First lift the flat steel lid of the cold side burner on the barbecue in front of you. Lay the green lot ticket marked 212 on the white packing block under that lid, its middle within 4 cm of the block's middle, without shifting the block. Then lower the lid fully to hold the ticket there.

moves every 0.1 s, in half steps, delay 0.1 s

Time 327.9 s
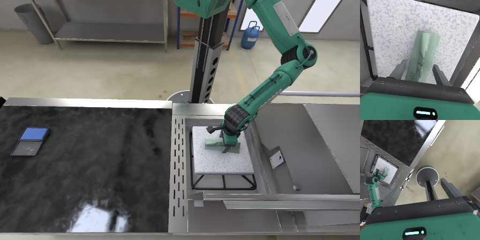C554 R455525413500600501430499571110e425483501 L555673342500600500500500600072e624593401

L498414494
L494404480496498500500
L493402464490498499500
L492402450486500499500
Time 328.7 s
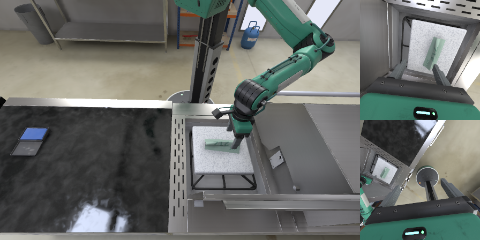C554 R455525413500600501430499571110e425483501 L552631326500599486500514599072e624577392

L490402445484500499500
L490404443484500499500
L490404443486500501500
L490402443484500501500
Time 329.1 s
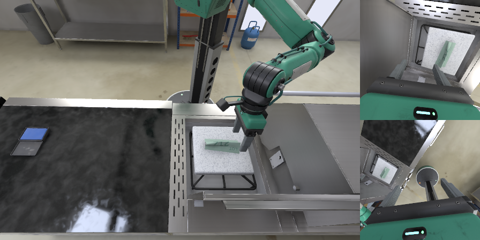C554 R455525414500600501430499571110e425483501 L549611312500597474500526597072e617575387

L490402445484500499500
L490402445484500499500
L490402445484500499500
L490402443482500499500
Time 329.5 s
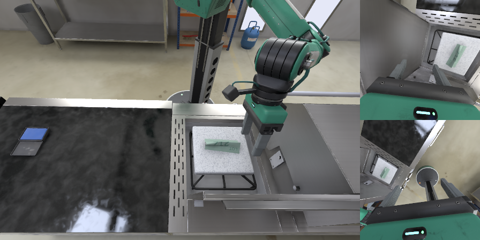C554 R455525413500600501430499571110e425483501 L547592301500594465500535594072e609573382

L489406441484500499500
L493420428486500501500
L493444414490500501500
L497478410
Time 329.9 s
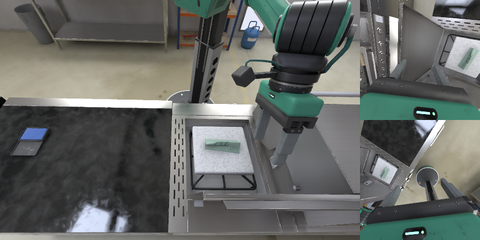C554 R455525414500600501430499571110e425483501 L545572286500589455500545589072e596567376

L499506414
L499532438
L499546464
L503544482
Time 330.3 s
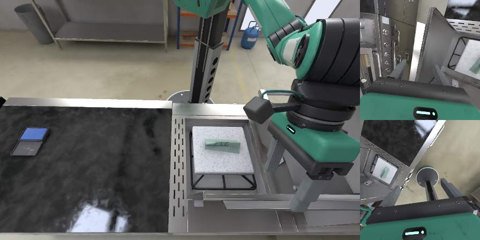C554 R455525413500600501430499571110e425483501 L545574266500589454500546589072e580561371

L503534490
L502518498
hold
L498498504
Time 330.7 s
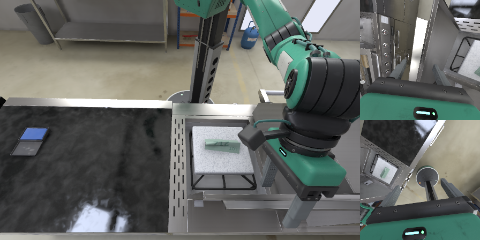C554 R456525414500600501430499571110e425483501 L545581264500588453500547588072e580562371

L498498504
L500498504498500500476
hold
L500496506500500500500
